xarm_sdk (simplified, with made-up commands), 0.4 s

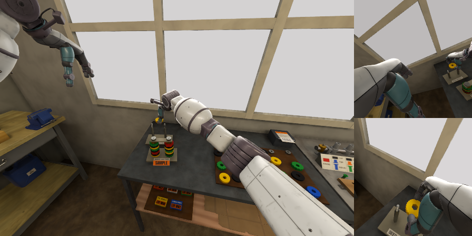R 919 213 182, -5 29 -96, 98 19 1, 30, tips 24 23 137, 24 93 139, 9 55 80. L 669 461 530, 0 0 -100, -99 -17 0, 119, tips 22 14 152, 30 -130 154, 6 -130 154. Base. Camera 172 9 662, 85 9 -52, 10 -99 0
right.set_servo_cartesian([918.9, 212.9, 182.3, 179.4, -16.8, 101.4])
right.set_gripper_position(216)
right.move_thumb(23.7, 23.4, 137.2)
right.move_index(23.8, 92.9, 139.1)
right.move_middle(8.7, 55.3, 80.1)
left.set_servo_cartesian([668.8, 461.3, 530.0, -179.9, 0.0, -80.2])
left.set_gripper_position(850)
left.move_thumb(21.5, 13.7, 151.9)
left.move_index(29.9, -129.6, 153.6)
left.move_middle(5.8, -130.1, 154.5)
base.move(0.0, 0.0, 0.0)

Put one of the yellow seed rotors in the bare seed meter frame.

right.set_servo_cartesian([909.5, 259.4, 179.8, 177.9, -15.6, 102.4])
right.set_gripper_position(109)
right.move_thumb(24.1, 32.6, 135.5)
right.move_index(25.2, 84.0, 137.1)
right.move_middle(8.7, 55.3, 79.6)
left.set_servo_cartesian([668.8, 461.0, 530.2, -179.9, 0.0, -80.2])
base.move(0.2, 0.0, 0.0)
